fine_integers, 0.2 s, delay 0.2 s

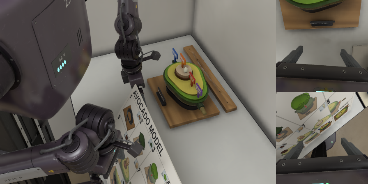R 213 -57 198, 9 0 -100, 0 -100 0, 110. L 153 347 82, 14 6 -99, 48 -88 2, 110. Base. Camera 447 -454 955, -25 66 -71, 95 31 -5
21311,-5690,19837,31377,-4,1342,11000,15302,34664,8248,-30126,-7706,-2370,10989,0,0,0

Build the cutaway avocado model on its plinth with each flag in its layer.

21333,-5682,19830,31386,-4,1344,11000,12830,33210,7481,-30246,-7155,-2656,10989,11,6,1
